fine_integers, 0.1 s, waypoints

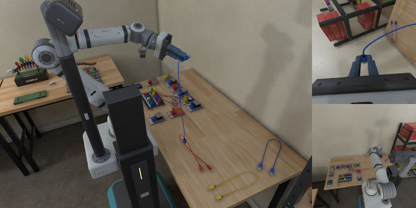R -93 -289 545, -69 -62 -38, 44 7 -90, 16. Base. Camera -808 101 910, 76 -27 -60, -38 -92 -7
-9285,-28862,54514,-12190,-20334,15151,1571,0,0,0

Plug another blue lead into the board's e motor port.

-9284,-28916,54535,-12109,-20343,15199,36,32,0,0
